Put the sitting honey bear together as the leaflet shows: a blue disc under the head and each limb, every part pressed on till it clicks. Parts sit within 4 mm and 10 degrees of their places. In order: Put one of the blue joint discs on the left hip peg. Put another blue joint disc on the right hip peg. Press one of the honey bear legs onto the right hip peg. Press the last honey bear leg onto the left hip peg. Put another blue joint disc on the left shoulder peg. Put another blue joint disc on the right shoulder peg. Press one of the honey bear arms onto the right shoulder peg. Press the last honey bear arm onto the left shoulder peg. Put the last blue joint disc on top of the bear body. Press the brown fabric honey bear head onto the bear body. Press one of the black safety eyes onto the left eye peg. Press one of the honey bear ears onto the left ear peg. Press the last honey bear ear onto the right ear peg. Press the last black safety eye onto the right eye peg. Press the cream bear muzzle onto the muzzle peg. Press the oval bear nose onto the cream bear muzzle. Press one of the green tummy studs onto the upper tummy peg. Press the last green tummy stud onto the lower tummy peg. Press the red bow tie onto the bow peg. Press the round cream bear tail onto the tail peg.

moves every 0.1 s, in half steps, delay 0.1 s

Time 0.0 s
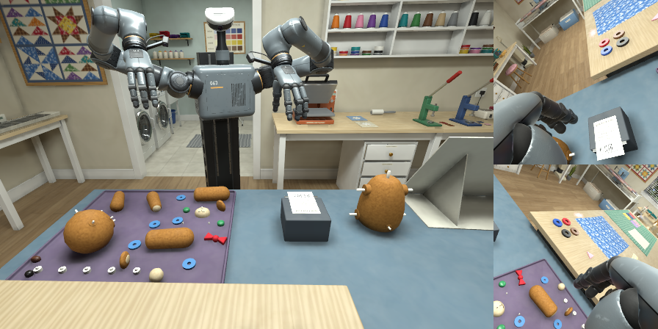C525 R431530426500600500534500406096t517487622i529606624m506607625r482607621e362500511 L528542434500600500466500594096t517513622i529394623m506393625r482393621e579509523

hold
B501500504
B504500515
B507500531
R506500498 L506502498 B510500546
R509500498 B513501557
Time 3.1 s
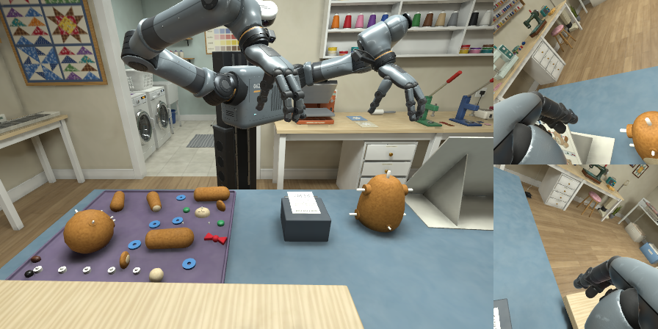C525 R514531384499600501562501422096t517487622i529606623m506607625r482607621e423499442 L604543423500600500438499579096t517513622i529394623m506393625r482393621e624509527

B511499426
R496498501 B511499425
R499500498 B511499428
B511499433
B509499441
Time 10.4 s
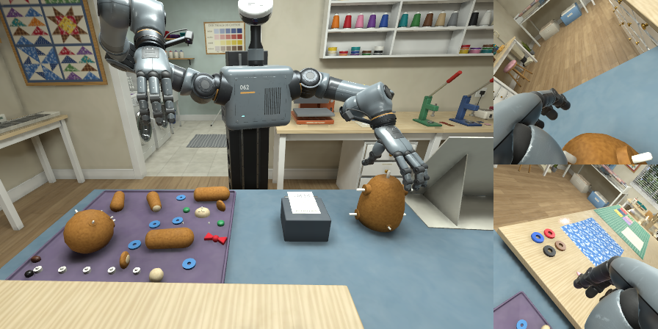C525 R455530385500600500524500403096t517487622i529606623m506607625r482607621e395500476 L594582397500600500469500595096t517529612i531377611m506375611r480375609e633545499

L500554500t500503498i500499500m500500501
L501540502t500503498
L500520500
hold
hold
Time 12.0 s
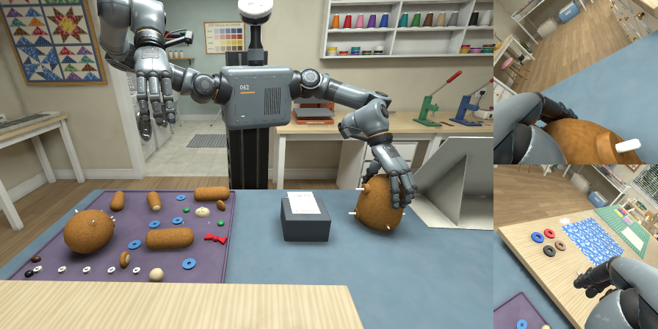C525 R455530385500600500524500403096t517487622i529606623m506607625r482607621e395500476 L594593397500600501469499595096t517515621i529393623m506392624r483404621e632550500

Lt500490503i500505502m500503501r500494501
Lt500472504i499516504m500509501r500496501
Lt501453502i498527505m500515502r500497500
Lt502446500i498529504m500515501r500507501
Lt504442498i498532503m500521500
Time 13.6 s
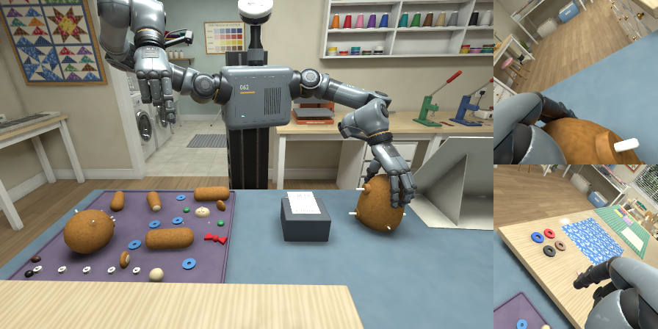C525 R455530385500600500524500403071t517487622i529605624m506543579r487540568e395500476 L594592397499600501469499595096t516509623i529398624m506395624r483401622e632550500

R510500499501502492500
R519500497501506483500
R531500497503508476500
R543498495504510468500e497514490 Li498533502r499505500
R549496493506514458500e497506497
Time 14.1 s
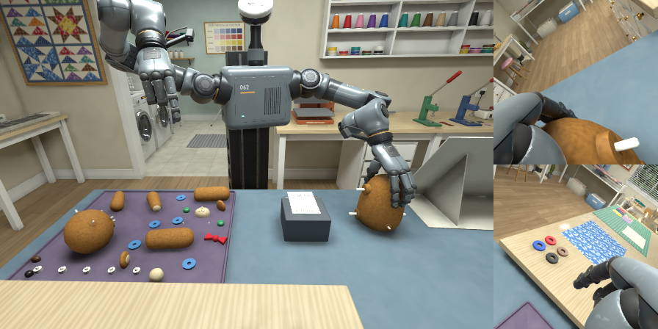C525 R460530384512599501521499402071t517487622i529605624m506544575r487540567e394502475 L595592397499600501469499595096t517509623i529398624m506395624r483402622e632550500

R557490493508518448500
R563482491513522441500 Li498533502r499506501
R565476490518524435500
R566468486523528425500 Li498533502m499522501r499506501
R561460482531530419500e497522487
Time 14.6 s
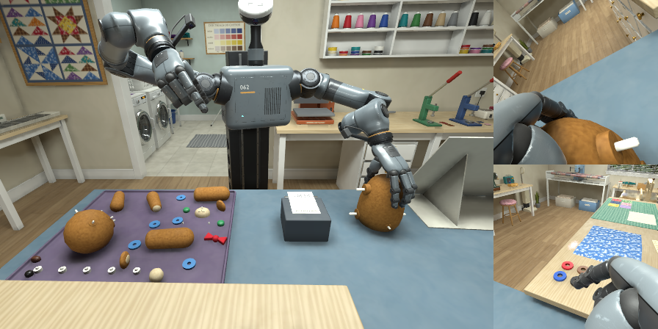C525 R477526382559581504502503400071t517487622i529605624m506544575r487540567e393506472 L595592397499600501469499595096t517509623i529398624m506395624r483402621e632550500

R554452477537532414500
R544446471543536408500
R529450463551536402500e497532484 Li498532502r499506501
R512452453558536398500e499530483 Li498532502r499506501
R496462443567538396500 Li498532502r499506501
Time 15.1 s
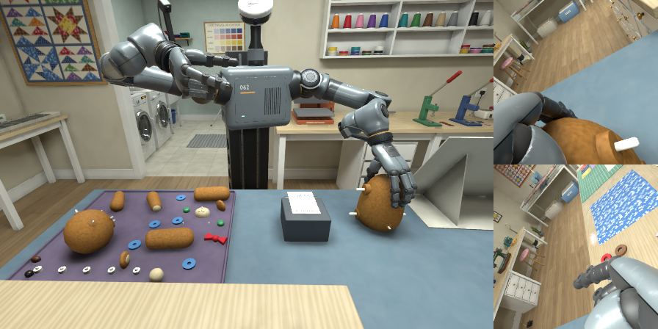C525 R492510375599509494490545411071t517487622i529605624m506544575r487540567e392513468 L595592397500600501469499595096t517509623i529398624m506395624r483402621e632550500

R481476437574538393500 Li498532502r499506501
R466496432577538390500 Li498532502r499506501
R457520431578538391500 Lt505444498i498532502r499506501
R452538434580538390500 Li498532502r499505501
R451552439578536391500 Li498532502r499505501
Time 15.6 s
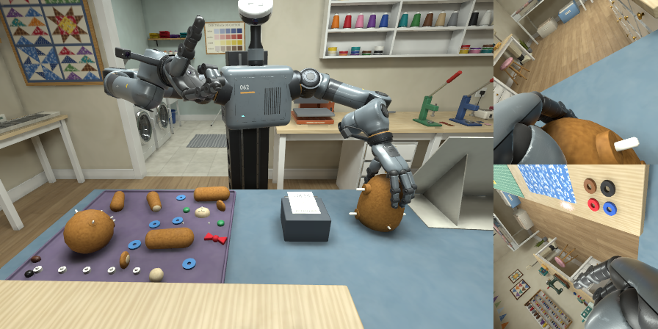C525 R484504356557443441537582456071t517487622i529605624m506544575r487540567e393522462 L595592397500600501469499595096t517509623i529398624m506395624r483402622e632550500

R453570448578536394500e509532479 Li498532502r499505500
R459592458578538394500e509524479 Li498532502r499505500
R470602473576540398500e512526480 Li498532502r499505501
R476606484573542404500e513524478 Li498532502r499506501
R475598492569546408500e511516482 Li498532502r499506501
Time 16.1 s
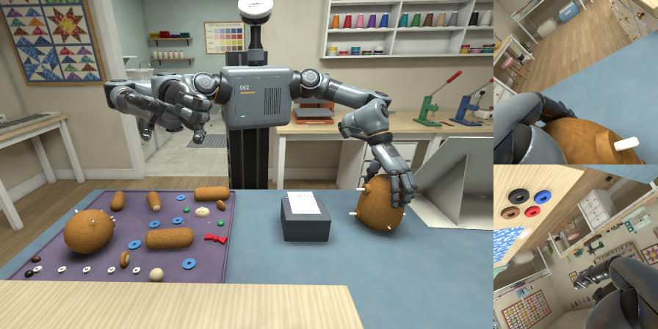C525 R469527342481487403592532478071t517487622i529605624m506544575r487540567e395532456 L594592397500600501469499595096t517509623i529398624m506395624r483401621e632550500

R472580498561550411500e510514487 Li498532502r499506501
R473566505555552417500e510510487 Li498532503m499522501r499506501
R477558509550552426500e510506487 Li498532503m499522501r499506501
R485554516547552431500e510504487 Li498532502m499522500r499505501
R493548519543552437500e510502487 Li498532502m499523500r499506501
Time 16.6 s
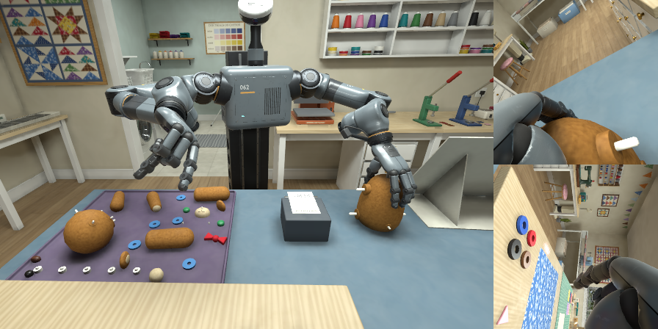C525 R461551343461563433576480438071t517487622i529605624m506544575r487540567e398535452 L594592397500600501469499595096t517509623i529397624m506395624r483401622e632550500

R495544522540550445500e510502487 Li498532502m499523500r499505501
R499540524536546453500e506502492 Li498532503m499522501r499505500
R502534524532542460500e508504491 Li498532503m499523501r499505501
R504528523530538467500e508506491 Lt505445499i498532503m499523501r499505501
R505526522526532472500e506504492 Li498532502m499523500r499506501
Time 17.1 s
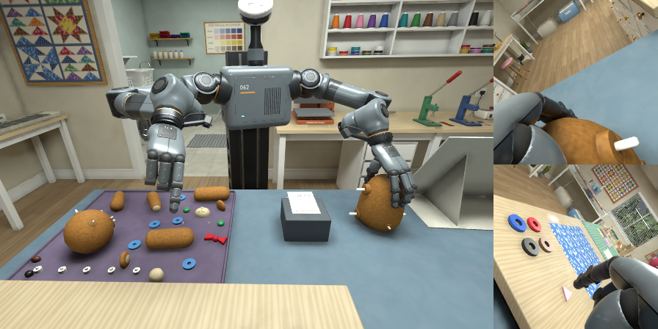C525 R461564351482595476527482405071t517487622i529605624m506544575r487540567e400536450 L594592397500600501469499595096t517509623i529398624m506395625r483401622e632550500

R506520519522528479500e506500492 Li498532502m499523500r499505501
R503514516517524483500 Li498532502m499523500r499505501
R503510513514518488500 Li498532503m499523501r498505500
R502508509509512492500 Li498532503m499522501r498505500
R503504503505506496500 Li498532503m499523501r498505500
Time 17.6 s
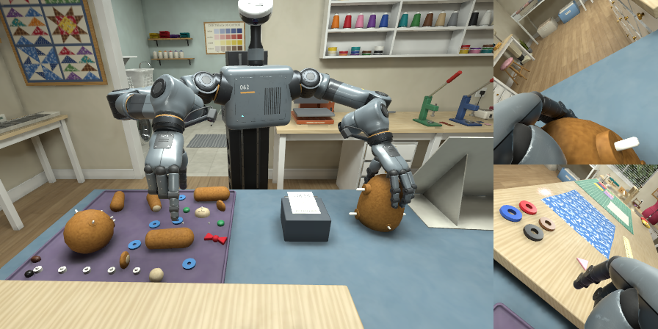C525 R463570357498600498500498400071t517487622i529605624m506544575r487540567e401537448 L594592397500600501469499595096t517509623i529398624m506395625r483401622e632550500

Li498532503r499506501
Li498532502m499523500r499507501
R500500500 Li498532502m499523500r499506501
Li498532503r499506501
R500502500500504500500t500503501i499492502 L500498500i498532503m499523501r498506501
R499510498500514500500t500508502i499486502 L500480500i498532503m499523501r498506501
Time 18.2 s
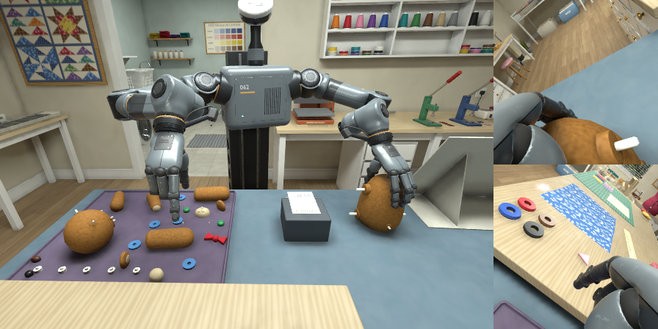C525 R463570358500600500497500400071t517487622i529605624m506544575r487540567e402537448 L594592397500600501469499595096t517509623i529397624m506395625r483402622e632550500

R499528498500526500500t500512501i499485498 L498456501499502498500t504446499i498532503m499523501r498506501
R496570501500534500500t500511501i499489495 L498428513499508498500i498533502m499524500r498506501
R494608502500536500500t500510497i500490488 L494418534500514500500i498533502m499524500r498506501e519452529
R496624501500532500500t500510491i499489486e519552494 L490440559500526500500i499533502m499524500r498505501e522444557
R497618500498528501500t500513485i500496493e520550496 L487468574499536498500t502446499i499532503r498505501e520442580
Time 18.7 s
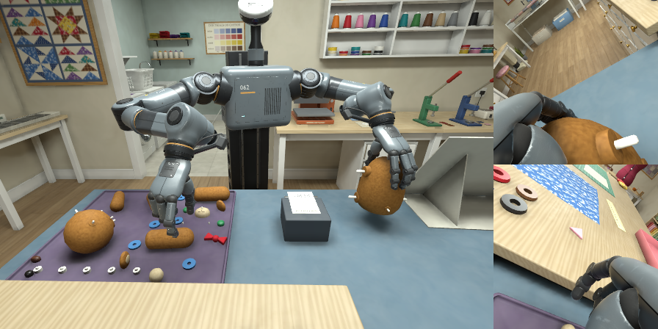C525 R462588358500600501470501405043t517503623i527582617m506544575r487540567e404545446 L594578402500600500477500597096t518508623i529397624m506395625r483402622e635544502

R498594501498520501500t500510487i500497495e517542499 L490488566500532500500i499533503r498505501
R500564503500512500500t500509500i499492497m500500498r500500499 L493494548500524500500i499533503r498505500
R498532501t500499500i500498498m500500499r500501500 L495496522t503447499i499533503r498505500
R497510500t501506497i500495498r500500499 Li499533503r498505501
Rt500499495i500504501m500500501r500500501 Lt503447499i499532503r498506501
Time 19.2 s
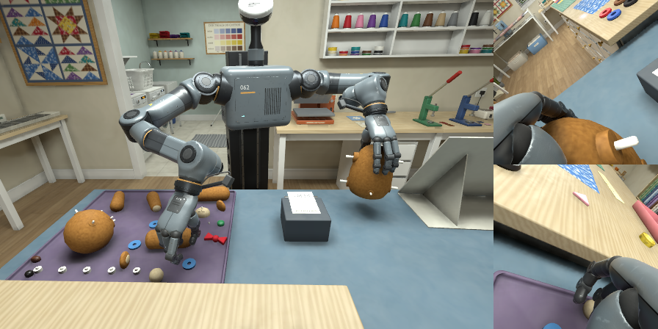C525 R462607358500600500457500410027t517516612i526574609m506544574r487541566e409554446 L592576414500600500498500600096t517508623i529397624m506394625r483401622e638532518

Li499532503r498506501
R501504502 Li499532503m499524500r498505501
R501520504i500501500 Li499532503m499524500r498505501
R500538506497500500500 Li499532503m499524500r498505501
R500544503 Lt502447499i499532503m499524500r498505500
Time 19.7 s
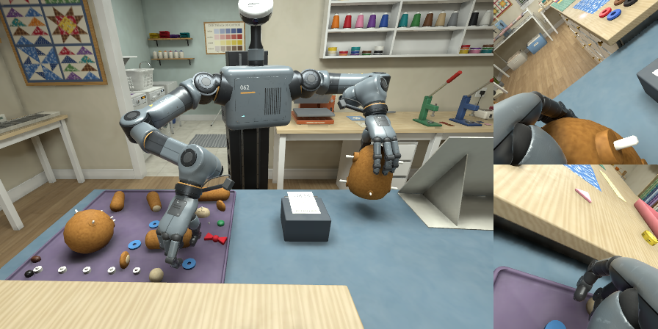C525 R462610358500600500457500410028t517516608i527577609m506544575r487540567e409555446 L592576414500600500498500600096t517508623i529397624m506394625r483401622e638532518

R498540501 Li499532503m499524500r498505500
R498530501 Li499532503m499524500r498505501
R500518500500500500500 Li499532502m499524500r498506501
R500508500 Li499532502m499524500r498506501
Li499532502m499524500r498506501
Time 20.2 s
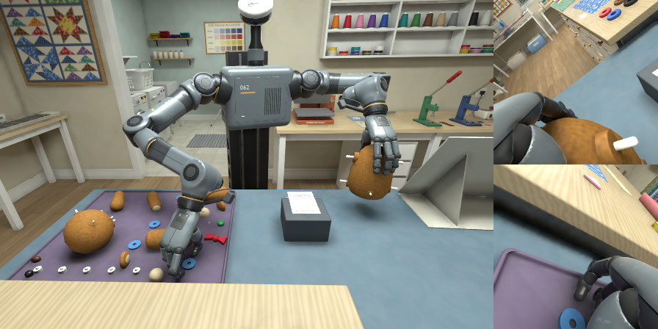C525 R462619358500600499457500410028t517515608i527577609m506544575r487540567e410559447 L592576414500600500498500600096t517508623i529397624m506394625r483401622e638532518

Li499532503m499524500r498506501
Li499532503m499524500r498506501
Rt500503500i500497500 Li499532503m499524500r498505501
Rt500505500i500495500 Li499532502m499524500r498505501
R498502501 Lt504448499i499532502m499524500r498505501
Rt500504500i500495500 Li499532502m499524500r498505501
Ri500495500 Li499532502m499524500r498505501
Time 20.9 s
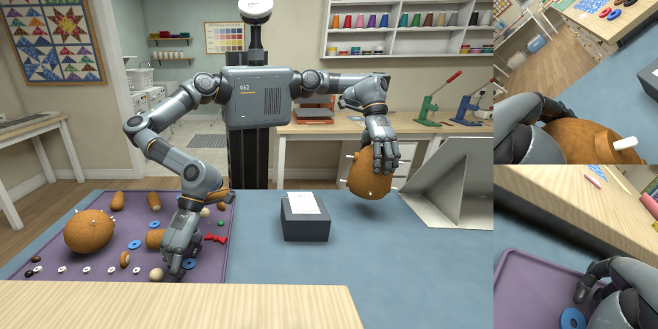C525 R462619358500600499457499410022t517520608i526573609m506544575r487540567e410559447 L592576414500600500498500600096t517508623i529397624m506394625r483401622e638532518

Rt500502500i500495500 Li499532502m499524500r498505500
Rt500502500i500495500 Li499532503m499524500r498505500
Rt500503500i500495500 Li499532503m499524500r498505500
R500502500t500504500i500495500 Li499532502m499524500r498506501
Rt500504500i500497500 Li499533502m499524500r498506501
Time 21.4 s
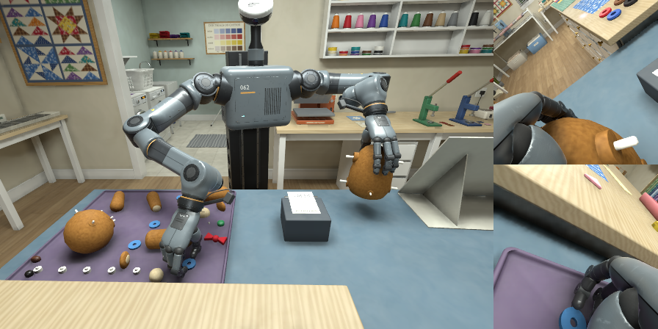C525 R462619358500600499457499410014t517523608i526565609m506544575r487540567e410559447 L592576414500600500498500600096t517508623i529397624m506394625r483401622e638532518

Rt500502500i500498499r500500499 Li499532502m499524500r498506501
Rt501503499i500497498m500500498r500500498 Li499532502m499524500r498506501
Rt501504499i500495498m500500497r500500497 Li499532503m499524501r498506501
Ri499494498r500500497 Li499532503m499524501r498506501
Rt500504499i499493498m500500497r500500497 Li499532503m499524501r498506501
Li499533502m499525500r498506501
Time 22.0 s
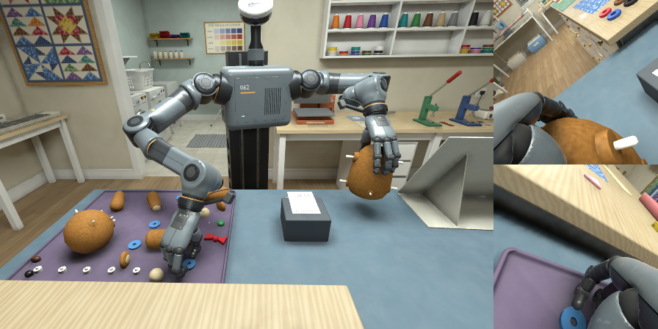C525 R462619358500600499457499410013t518525608i526565610m506544572r487540564e410559447 L592576414500600500498500600096t517508623i529397624m506394625r483401622e638532518

Rt500505498i499492496m500500497r500501498 Li499533502m499525500r498505501
Li499533502m499525500r498505501
R498502501t500506498i499491496m500500497r500501498 Li499532502m499525500r498505501
Rt500507497i499490495r500501498 Lt503449499i499532502m499525500r498505501
Li499532502m499525500r497505500
Rt501508497i499489495m500501498r500500498 Li499532502m499525500r497505500
Li499532503r497505500
Rt501509496i499488494m500501498r500500498 Li499532503r498506501
Li499532503r498506501
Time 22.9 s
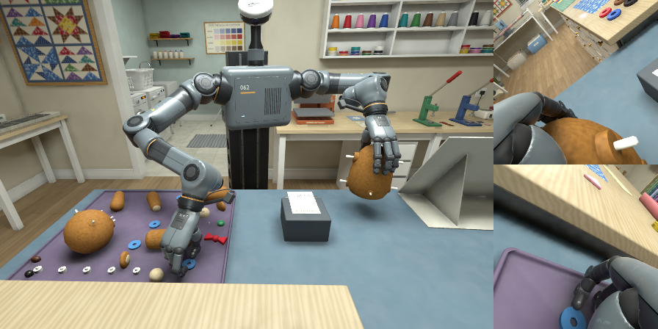C525 R462619358500600499457499410014t517525608i526565610m506545566r487542559e410559447 L592576414500600500498500600096t517508623i529397624m506394625r483401622e638532518

R500494500 Li499532503r498506501
R500468500 Li499532502m499525500r497506501
R502436499 Li499532502m499525500r497506501
R503406500500502497500t501510496i499488494m500500499r500501499 L500496503i499532503r497506501
R507382499500502494500 Lt503449500i500532503r497506501
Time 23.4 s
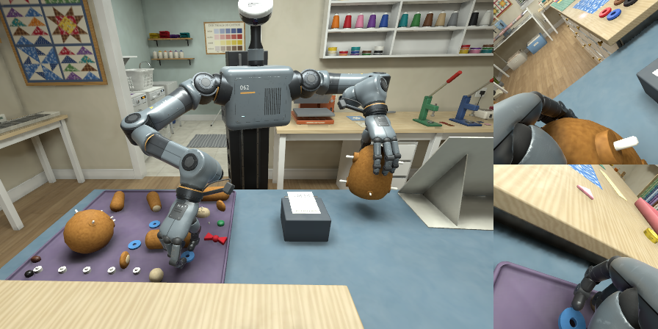C525 R462609358500600499457500410013t517525608i526565609m506545565r487542557e409557447 L592576414500600500498500600096t517508623i529397624m506395625r483401622e638532518

R513374500501502492500e494456487 Li500532503m499524501r497505501
R517374499501504489500e500454482 Li500532503m499525501r497505501
R526376496500506484500e509460477 Li500532503m499525501r497505501
R533378496500506482500 Li500532503m499524500r497505501
R543382495502506480500 Li500532503m499524500r497505500
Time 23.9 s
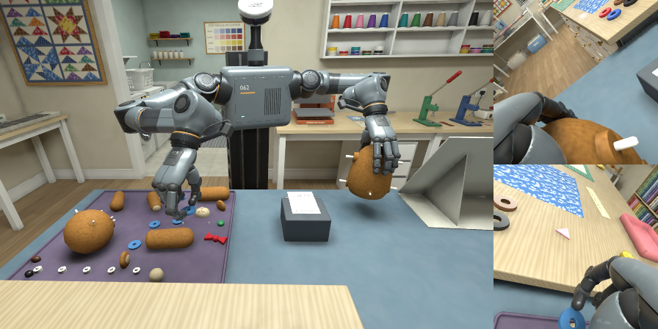C525 R468575357512599499454504411013t516525608i526564609m506545564r486543557e408546443 L592576414500600500498500600096t517509623i529398624m506395625r483402622e638532518

R551386496501508476500 Li500532503m499524500r497504500
R562394499501510473500 Li500532503m499524500r497504500
R572402502501510470500 Li500532502m499524500r497505501
R585412507501510465500 Li500532502m499524500r497506501
R592426516500512460500e545490472 Li500532502m499524500r497506501
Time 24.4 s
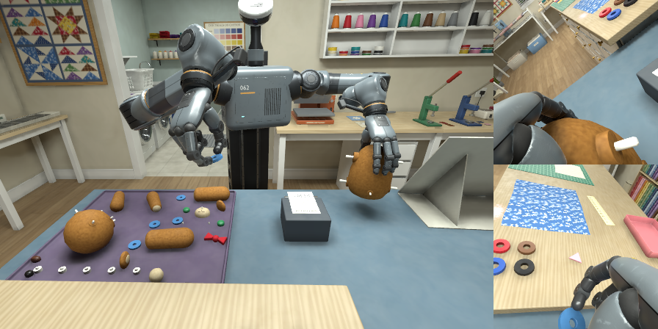C525 R486546356536593497449517416013t516525608i526565609m506545564r486543557e419541433 L592576414500600500498500600096t517509623i529398624m506395625r483402622e638532518

R598446532499514456500 Li500531502m499524500r497505501
R601462548500516453500 Li500531502m499524500r497505500
R598486563500516453500 Lt503449500i500531502m499524500r497505500
R593504576501514455500 Li500531502m499524500r497505500
R584520586501514457500 Li500531503m499524500r497506501
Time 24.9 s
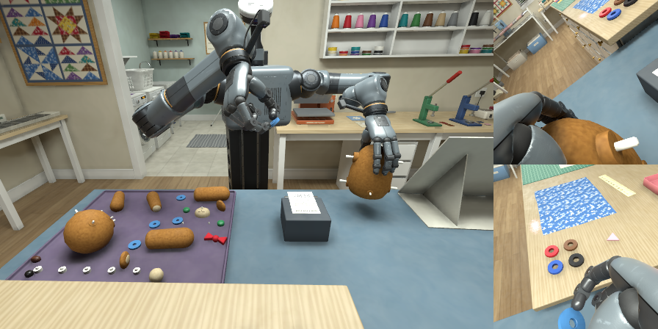C525 R515535368570570489449538423013t516525608i526564609m506545564r486543557e429545428 L592576414500600500498500600096t517509623i529398624m506395625r483402622e638532518

R576534596502514459500 Li500531503m499524500r497506501
R567546598500512460500t503510495m500500499 Li500531502m499524500r497506501
R562554597500512463500 Li500531502m499524500r497506501
R559564597501510467500e526592546 Li500531502m499524500r497505501
R557570596501508470500e551622572 Li500531502m499524500r497505501
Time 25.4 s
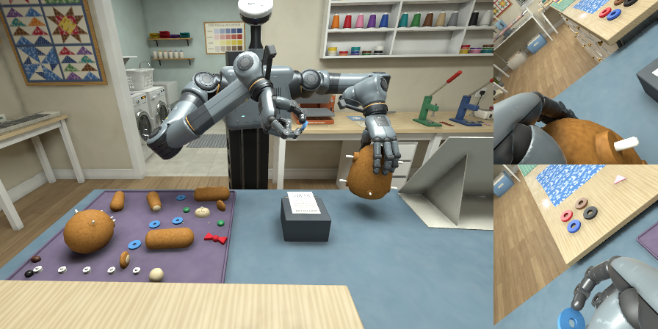C525 R535545393589541478457556429013t517525608i526565609m506545563r486543557e434565434 L592576414500600500498500600096t517509623i529398624m506395625r483402622e638532518

R555576590501510470500e564634606 Li500531502m499524500r497505501
R554582585499510472500e559624634 Li500531502m499524500r497505501
R553590578499508474500e550606657 Li500531502m499524500r497505500
R554594567501508476500e535578662 Li500531503m499524500r497504500
R557600554499508477500e511544630 Li500531503m499524500r497505500
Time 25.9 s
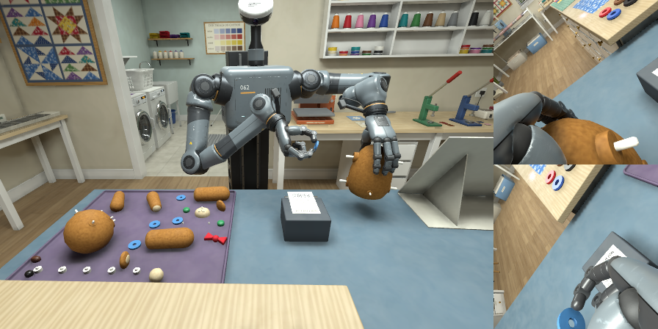C525 R551567416594516471468567433013t517526608i526565609m506545563r486543557e449597465 L592576414500600500498500600096t517509623i529398624m506395625r483402622e638532518

R559606542499508480500e494520586 Li500531502m499524500r497506501
R559610526500506484500e500510555 Li500531502m499524500r497506501
R556606513500502487500e512508545 Li500531502m499524500r497506501
R544584502499502493500e523506543 Li500531502m499524500r497505501
R530558498e527504538 Li500531502m499524500r497505501
